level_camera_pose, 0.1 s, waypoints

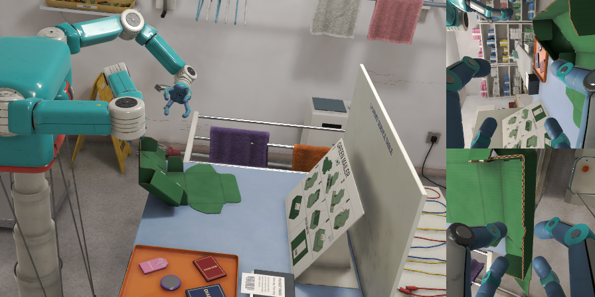R -211 862 1579, 27 96 3, -76 20 62, 40, tips 0 -27 123, 27 0 123, 0 26 123, -27 0 123. L -97 853 1801, -10 15 -98, -70 69 18, 78, tips 0 46 123, 46 0 123, 0 -46 124, -45 0 123. Base. Camera 1087, 4 49 87, 100 -9 0
R447716645527596503424520562040t500500500i500500500m500500500r500500500 L476713700490515402430569518078t500500500i500500500m500500500r500500500 B500500500

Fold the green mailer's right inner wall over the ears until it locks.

R449722646514599501422510562039t500501499 L476713700490516402429569518079t500501500r499500500
